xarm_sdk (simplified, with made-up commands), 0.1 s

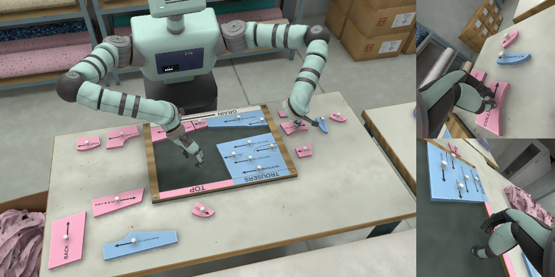R 541 -28 48, 0 0 -100, 77 64 0, 38, tips 13 14 105, 20 65 106, 6 65 105. L 440 399 18, 0 0 -100, 82 -57 0, 5, tips 13 -28 105, 20 -43 106, 5 -48 106. Base. Camera 1248 -110 990, -64 13 -76, 21 98 -1
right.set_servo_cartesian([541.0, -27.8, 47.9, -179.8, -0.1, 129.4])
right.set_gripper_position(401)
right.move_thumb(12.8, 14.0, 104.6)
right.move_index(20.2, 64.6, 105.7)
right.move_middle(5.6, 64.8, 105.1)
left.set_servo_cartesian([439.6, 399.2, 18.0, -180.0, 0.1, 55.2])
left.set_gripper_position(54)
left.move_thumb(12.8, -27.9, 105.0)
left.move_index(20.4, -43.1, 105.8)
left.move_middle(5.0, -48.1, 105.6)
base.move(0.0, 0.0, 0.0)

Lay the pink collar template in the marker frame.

right.set_servo_cartesian([541.0, -27.7, 48.0, -179.8, -0.2, 129.4])
right.set_gripper_position(400)
right.move_thumb(13.1, 14.2, 104.6)
right.move_index(20.0, 65.2, 105.0)
right.move_middle(5.6, 64.9, 105.1)
left.set_servo_cartesian([439.6, 399.2, 25.3, -180.0, 0.1, 55.2])
left.set_gripper_position(0)
left.move_thumb(13.0, -31.7, 104.1)
left.move_index(20.4, -41.3, 105.0)
left.move_middle(4.9, -47.0, 105.0)
base.move(0.0, 0.1, 0.0)
